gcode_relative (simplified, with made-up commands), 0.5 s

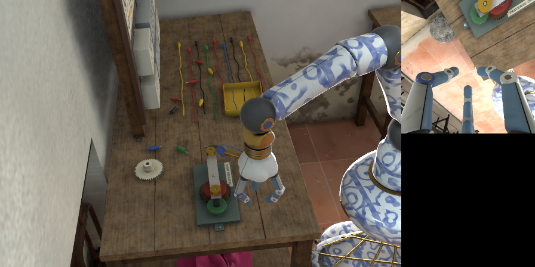R 512 113 185, 0 -1 -100, -92 -40 0, 41, tips 0 -29 147, 25 14 146, -25 14 146. Base. Camera 703 801 1037, -8 -74 -67, -98 18 -8

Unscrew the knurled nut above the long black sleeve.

M100 (base) 76.2 -100.4 0.1
